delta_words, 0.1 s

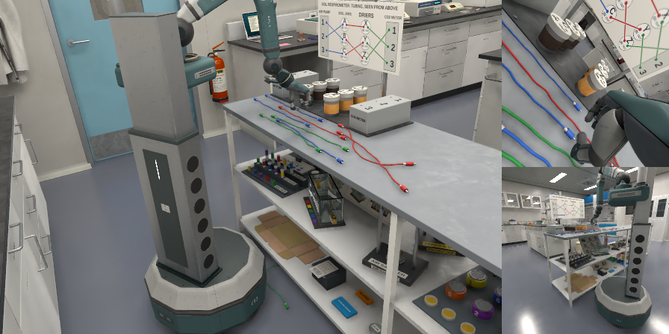R 171 564 1646, 8 98 -17, 91 0 42, 12, tips 17 28 107, 18 66 108, 6 43 75. Base. Camera 1437, -4 44 90, 100 8 0

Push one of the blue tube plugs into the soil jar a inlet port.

R right 16 down 17 near 10 tipnear 2 ccw 1 tipright 1 open 1t500500499i500500500m500500500 B500500500
